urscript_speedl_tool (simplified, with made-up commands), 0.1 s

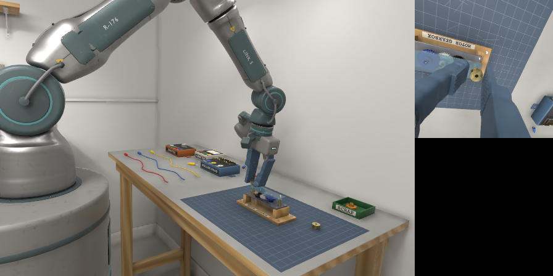R 143 267 827, -10 98 15, -53 -18 83, 25. Base. Camera 344, 1 17 98, 100 -4 0

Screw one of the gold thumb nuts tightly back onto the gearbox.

speedl(in_tool([0.026, -0.001, 0.001, -0.02, 0.39, -2.20]), a=5)
rq_move(183)
set_base([0.000, 0.000, 0.00])
